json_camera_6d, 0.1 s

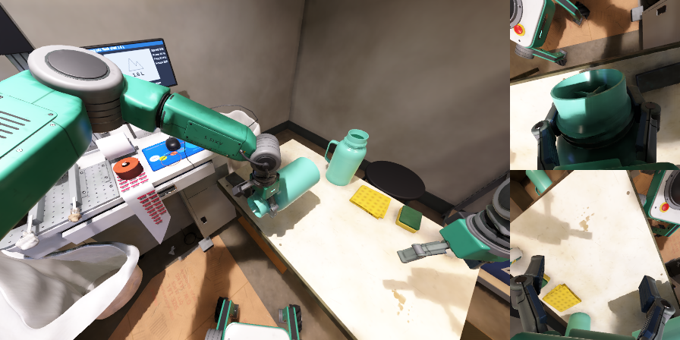R 392 199 372, 1 71 71, -100 -6 7, 116. L 27 113 562, 1 70 71, -62 -55 55, 84. Base. Head 5 45. Camera 641, -1 -71 -71
{"right": {"position": [0.392, 0.199, 0.372], "rotation": [-0.089, 0.704, -0.704, -0.996, -0.055, 0.071], "gripper": 0.116}, "left": {"position": [0.027, 0.113, 0.562], "rotation": [-0.781, 0.452, -0.431, -0.624, -0.552, 0.553], "gripper": 0.084}, "base": [0.000, 0.000, 0.000], "head": [0.089, 0.785]}

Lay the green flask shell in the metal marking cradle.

{"right": {"position": [0.392, 0.199, 0.372], "rotation": [-0.089, 0.704, -0.705, -0.996, -0.056, 0.070], "gripper": 0.116}, "left": {"position": [0.020, 0.101, 0.529], "rotation": [-0.674, 0.531, -0.513, -0.739, -0.475, 0.479], "gripper": 0.075}, "base": [0.000, 0.000, 0.000], "head": [0.088, 0.784]}
